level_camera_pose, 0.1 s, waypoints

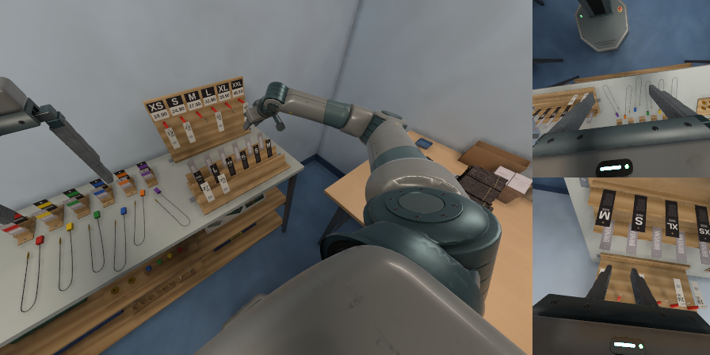R -70 450 705, -39 74 55, -81 0 -59, 44. L -354 247 179, 0 100 0, -80 0 -60, 128. Base. Camera 620, 0 75 66, 100 0 0
R482613426461574555419500441044 L411562295500600500420500440128 B500500500

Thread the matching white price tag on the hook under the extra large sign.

R479614414458571556420500441044
